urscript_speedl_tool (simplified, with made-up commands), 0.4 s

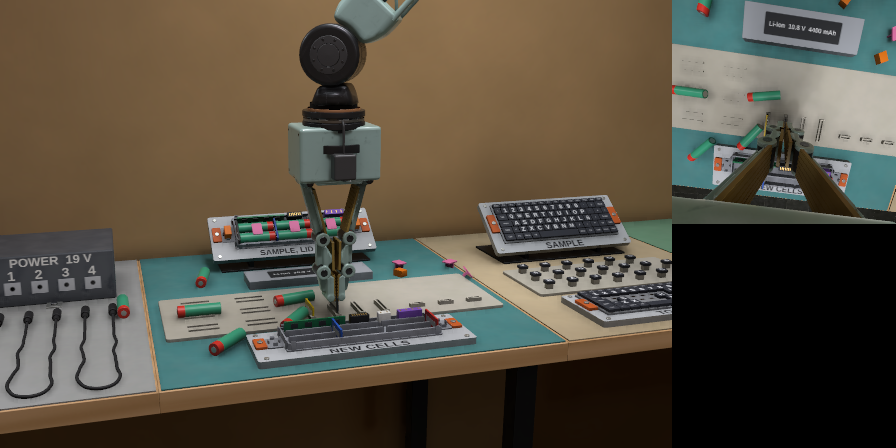R -4 370 1125, 0 100 0, 96 0 28, 2. Base. Camera 421, 0 24 97, 100 0 0

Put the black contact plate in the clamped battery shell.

speedl(in_tool([-0.126, -0.110, -0.073, 0.00, 0.00, 0.00]), a=5)
rq_move(255)
set_base([0.000, 0.000, 0.000])
